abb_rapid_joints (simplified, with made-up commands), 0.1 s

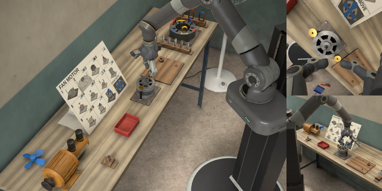R joints 72 43 12 94 -26 52 27, 327 -527 142, 0 0 -100, -9 -100 0, 29, tips 0 -27 158, 30 124 157, 0 25 160, -30 125 157. Torso joints 828. Base. Camera 1038 910 1442, -31 -66 -68, -90 43 -1
MoveAbsJ [72.2,42.9,12.4,93.9,-26.0,51.9,27.4], v10, fine, tool0;
g_MoveTo 28.8;
Set_thumb [0.0,-27.1,157.5];
Set_index [30.3,124.2,157.2];
Set_middle [0.0,24.9,160.1];
Set_ring [-30.3,124.5,156.8];
Set_torso [828.3];
Set_base [0.0,0.0,0.0];

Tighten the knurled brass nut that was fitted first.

MoveAbsJ [72.7,42.8,14.3,94.4,-27.8,51.8,20.3], v80, fine, tool0;
g_MoveTo 28.9;
Set_thumb [0.0,-27.0,157.6];
Set_index [30.3,123.5,157.9];
Set_middle [0.0,25.3,160.0];
Set_ring [-30.3,123.9,157.1];
Set_base [-0.1,0.0,0.0];
